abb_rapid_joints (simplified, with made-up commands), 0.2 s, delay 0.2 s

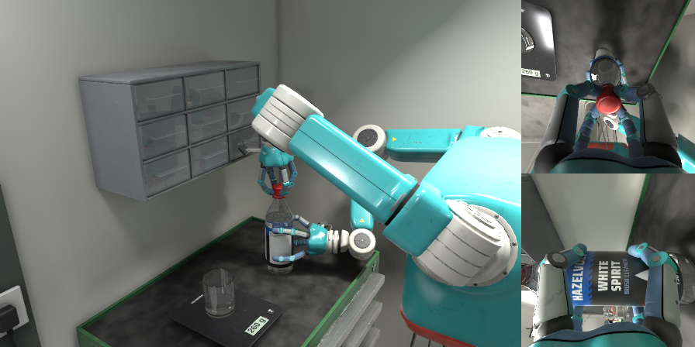R joints 89 18 -121 107 -17 -93 -2, 493 5 98, 93 36 0, -24 63 -74, 92, tips 0 -47 125, 45 0 124, 0 58 126, -57 0 125. L joints 118 28 -102 69 -49 75 23, 491 14 239, -1 -11 -99, 84 -54 4, 27, tips 0 20 122, 20 0 121, 0 -20 121, -21 0 122. Torso joints 556. Camera -39 855 639, 54 -77 -34, -83 -56 -2
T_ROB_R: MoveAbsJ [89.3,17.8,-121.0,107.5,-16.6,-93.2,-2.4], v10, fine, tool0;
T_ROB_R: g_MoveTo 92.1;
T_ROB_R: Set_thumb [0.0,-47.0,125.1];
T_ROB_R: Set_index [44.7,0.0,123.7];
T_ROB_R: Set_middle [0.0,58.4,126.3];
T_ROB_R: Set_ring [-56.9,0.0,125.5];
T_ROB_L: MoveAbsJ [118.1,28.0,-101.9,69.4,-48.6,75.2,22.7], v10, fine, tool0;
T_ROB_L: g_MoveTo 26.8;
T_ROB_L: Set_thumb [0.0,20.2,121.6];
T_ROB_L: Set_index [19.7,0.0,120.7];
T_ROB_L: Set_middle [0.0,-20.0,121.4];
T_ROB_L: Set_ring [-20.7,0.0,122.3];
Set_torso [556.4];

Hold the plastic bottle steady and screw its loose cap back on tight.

T_ROB_R: MoveAbsJ [89.7,18.3,-120.4,110.6,-16.4,-95.4,-3.3], v80, fine, tool0;
T_ROB_R: g_MoveTo 77.6;
T_ROB_R: Set_thumb [1.0,-34.8,124.5];
T_ROB_R: Set_index [12.7,-2.0,115.7];
T_ROB_R: Set_middle [8.0,33.9,127.4];
T_ROB_R: Set_ring [-28.3,-2.0,124.5];
T_ROB_L: MoveAbsJ [120.3,24.8,-102.5,67.6,-49.0,79.3,22.6], v80, fine, tool0;
T_ROB_L: g_MoveTo 12.2;
T_ROB_L: Set_thumb [0.0,-7.8,103.1];
T_ROB_L: Set_index [-18.6,0.0,91.0];
T_ROB_L: Set_middle [0.0,19.2,90.4];
T_ROB_L: Set_ring [18.6,0.0,91.1];
